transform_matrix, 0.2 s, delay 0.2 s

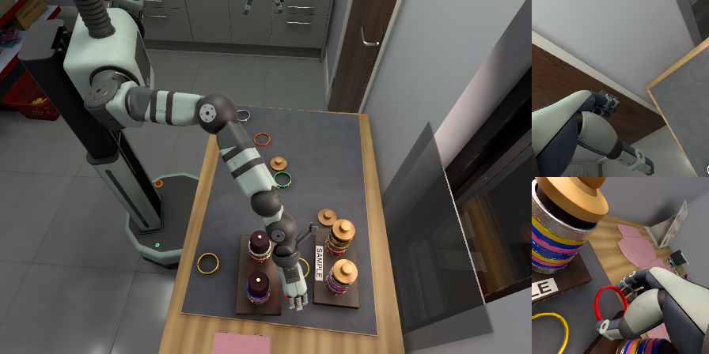R 468 -675 74, 4 0 -100, 8 -100 1, 53, tips 13 8 104, 18 73 105, 3 74 105, -10 68 102. L 499 7 432, 0 0 -100, -100 0 0, 81, tips 13 10 103, 18 -89 104, 3 -89 105, -11 -90 102. Base. Camera 351 -865 893, 10 55 -83, 99 -17 1
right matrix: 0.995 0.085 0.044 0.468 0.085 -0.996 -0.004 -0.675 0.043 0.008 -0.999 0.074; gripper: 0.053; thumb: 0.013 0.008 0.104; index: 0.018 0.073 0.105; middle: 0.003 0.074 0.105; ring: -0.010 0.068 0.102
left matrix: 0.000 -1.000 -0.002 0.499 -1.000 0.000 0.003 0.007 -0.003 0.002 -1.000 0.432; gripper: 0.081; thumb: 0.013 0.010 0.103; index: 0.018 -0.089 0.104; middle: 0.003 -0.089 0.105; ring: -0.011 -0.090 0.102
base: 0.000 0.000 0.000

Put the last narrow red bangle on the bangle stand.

right matrix: 0.996 0.086 0.036 0.441 0.086 -0.996 -0.002 -0.625 0.035 0.005 -0.999 0.155; gripper: 0.038; thumb: 0.013 0.020 0.103; index: 0.018 0.066 0.105; middle: 0.003 0.071 0.105
left matrix: 0.000 -1.000 -0.002 0.499 -1.000 0.000 0.000 0.008 0.000 0.002 -1.000 0.432
